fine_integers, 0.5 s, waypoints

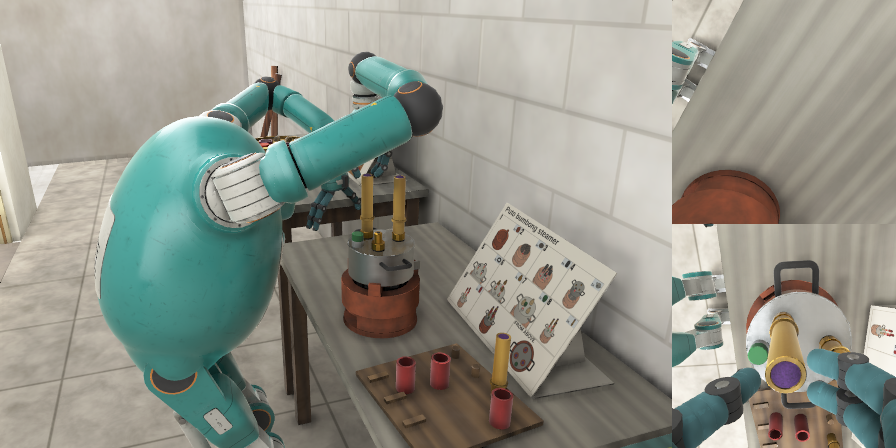R 379 46 381, 1 -1 -100, 100 -1 1, 29, tips 0 -24 145, 12 23 147, -12 23 147. L 363 245 190, 0 2 -100, 87 50 1, 126, tips 0 95 132, 12 -93 134, -12 -93 134. Base. Camera -86 -1190 769, 28 89 -37, 95 -31 -2
37897,4625,38094,22235,21983,-8,2948,0,-2386,14549,1151,2291,14681,-1152,2254,14654,36289,24482,19038,-15643,-27147,-296,12610,0,9451,13203,1151,-9271,13425,-1152,-9263,13418,0,0,0

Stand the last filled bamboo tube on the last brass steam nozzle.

40418,-3887,39358,22258,21967,-8,2983,0,-2339,14543,1151,2293,14674,-1152,2339,14653,36295,24471,19042,-15643,-27149,-300,12610,0,9519,13143,1151,-9350,13407,-1151,-9363,13403,-4,-17,-1
